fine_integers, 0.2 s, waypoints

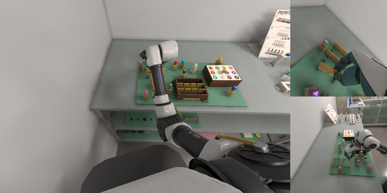R 575 -237 90, 0 0 -100, 99 -16 0, 0, tips 15 40 125, 24 55 126, 6 55 125, -10 40 61, -21 39 55. Base. Camera 80 -22 579, 55 -17 -82, -28 -96 1
57476,-23743,8968,23945,20292,1,17,1498,3993,12459,2387,5475,12589,637,5545,12514,-970,4003,6092,-2130,3941,5525,0,0,0

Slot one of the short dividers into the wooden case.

54135,-28007,12214,20440,23875,153,36,1616,4818,12167,2287,5012,12415,637,5147,12314,-971,4056,5876,-2135,4063,5292,-11,-18,-2
